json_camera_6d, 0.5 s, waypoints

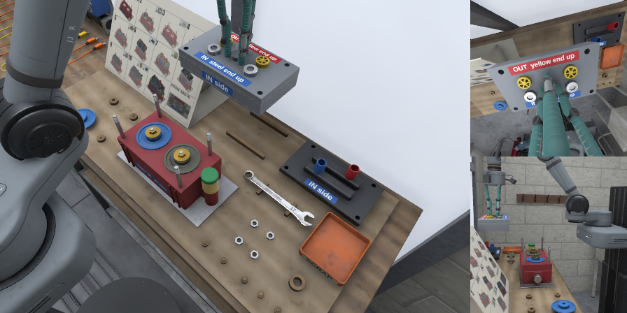R 7 -222 653, -2 59 81, 98 18 -10, 29. Base. Camera 1560, 2 -59 -81
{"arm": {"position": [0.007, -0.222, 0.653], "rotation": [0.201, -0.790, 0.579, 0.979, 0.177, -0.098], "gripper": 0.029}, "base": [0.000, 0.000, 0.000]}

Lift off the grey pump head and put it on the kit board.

{"arm": {"position": [0.055, -0.168, 0.781], "rotation": [0.200, -0.796, 0.572, 0.980, 0.172, -0.103], "gripper": 0.000}, "base": [0.000, 0.000, 0.000]}
